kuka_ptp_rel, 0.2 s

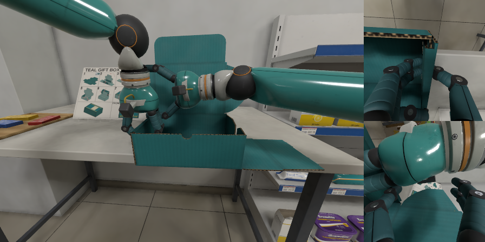R joints 74 36 -52 89 115 -23 -52, 556 135 149, 21 97 -14, 4 13 99, 102, tips 0 -56 147, 12 62 147, -12 63 146. L joints 111 57 -98 105 86 -66 -16, 511 134 33, 16 1 -99, 0 100 1, 6, tips 0 13 144, 12 -11 146, -12 -10 146. Torso joints 431. Base. Head 5 18. Camera 194 8 192, 95 9 -30, 9 -100 0

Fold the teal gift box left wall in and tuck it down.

R: PTP_REL {A1 0.09, A2 0.00, A3 -0.03, A4 0.00, A5 -0.03, A6 0.02, A7 0.10}
R: GRIP(126.0)
R: SET_thumb({thumb_x 0.0, thumb_y -0.6, thumb_z -1.1})
L: GRIP(0.5)
